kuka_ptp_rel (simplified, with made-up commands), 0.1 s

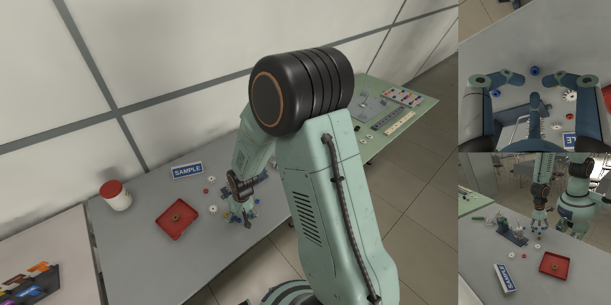R joints -5 30 131 -4 13 -44, 339 31 48, -1 0 -100, 61 79 -1, 29, tips 0 -25 132, 18 11 131, -18 11 131. Torso joints 291. Base. Camera 47 182 754, 65 -24 -73, -35 -94 0

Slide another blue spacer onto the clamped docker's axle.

PTP_REL {A1 -0.02, A2 1.40, A3 -0.29, A4 -0.52, A5 -1.10, A6 0.54}
GRIP(31.8)
